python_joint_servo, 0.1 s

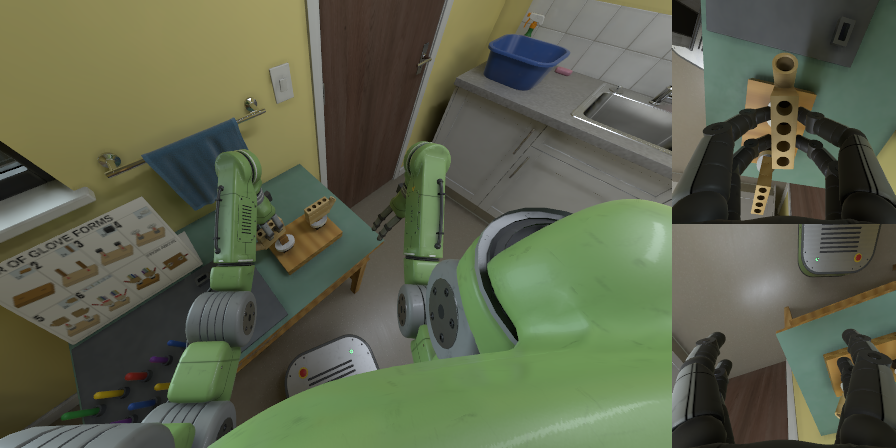R joints 26 -41 95 65 105 165 -11, 381 -343 218, 0 0 -100, 0 100 0, 126, tips 18 -74 147, 18 74 147, -18 74 147, -18 -74 147. L joints -19 2 66 47 115 153 -14, 523 43 201, 0 0 -100, 86 52 0, 20, tips 19 18 145, 18 -19 145, -18 -18 145, -18 18 145. Torso joints 729. Base. Camera 99 -26 803, 51 -19 -84, -36 -93 0
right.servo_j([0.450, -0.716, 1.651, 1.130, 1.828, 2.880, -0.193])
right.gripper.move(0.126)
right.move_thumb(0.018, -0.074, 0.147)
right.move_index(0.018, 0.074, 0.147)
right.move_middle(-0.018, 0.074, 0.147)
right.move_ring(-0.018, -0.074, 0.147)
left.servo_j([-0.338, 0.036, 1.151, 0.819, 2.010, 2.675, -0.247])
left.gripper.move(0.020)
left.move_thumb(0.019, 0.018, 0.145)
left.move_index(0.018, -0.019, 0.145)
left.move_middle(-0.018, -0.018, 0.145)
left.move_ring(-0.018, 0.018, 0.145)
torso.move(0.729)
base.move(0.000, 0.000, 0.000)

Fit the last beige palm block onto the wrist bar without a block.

left.servo_j([-0.369, 0.076, 1.140, 0.780, 2.030, 2.651, -0.319])
left.gripper.move(0.006)
left.move_thumb(0.019, -0.004, 0.134)
left.move_index(0.018, 0.014, 0.128)
left.move_middle(-0.018, 0.013, 0.128)
left.move_ring(-0.018, -0.015, 0.128)
